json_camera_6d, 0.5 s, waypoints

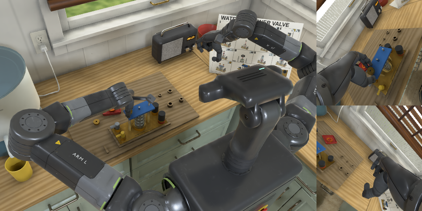R 196 -195 1095, -5 66 75, -67 -58 47, 31, tips 16 15 107, 16 78 108, 6 44 74, -10 40 66, -21 39 60. L -116 21 1090, -5 66 75, -2 75 -66, 33, tips 15 -23 124, 24 -71 125, 6 -71 125, -10 -40 65, -22 -39 59. Base. Camera 994, 5 -65 -75
{"right": {"position": [0.196, -0.195, 1.095], "rotation": [-0.744, 0.478, -0.466, -0.666, -0.583, 0.466], "gripper": 0.031, "thumb": [0.016, 0.015, 0.107], "index": [0.016, 0.078, 0.108], "middle": [0.006, 0.044, 0.074], "ring": [-0.010, 0.040, 0.066], "little": [-0.021, 0.039, 0.060]}, "left": {"position": [-0.116, 0.021, 1.090], "rotation": [0.999, 0.050, 0.021, -0.023, 0.748, -0.663], "gripper": 0.033, "thumb": [0.015, -0.023, 0.124], "index": [0.024, -0.071, 0.125], "middle": [0.006, -0.071, 0.125], "ring": [-0.010, -0.040, 0.065], "little": [-0.022, -0.039, 0.059]}, "base": [0.000, 0.000, 0.000]}

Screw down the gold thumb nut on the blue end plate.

{"right": {"position": [0.196, -0.195, 1.096], "rotation": [-0.744, 0.478, -0.467, -0.666, -0.583, 0.465], "gripper": 0.031, "thumb": [0.016, 0.016, 0.107], "index": [0.016, 0.078, 0.108], "middle": [0.006, 0.044, 0.074], "ring": [-0.010, 0.040, 0.065], "little": [-0.021, 0.039, 0.060]}, "left": {"position": [-0.115, 0.020, 1.090], "rotation": [0.537, -0.623, 0.569, 0.843, 0.428, -0.327], "gripper": 0.032, "thumb": [0.015, -0.023, 0.124], "index": [0.024, -0.071, 0.125], "middle": [0.006, -0.071, 0.125], "ring": [-0.010, -0.040, 0.065], "little": [-0.021, -0.039, 0.059]}, "base": [0.000, 0.000, 0.000]}
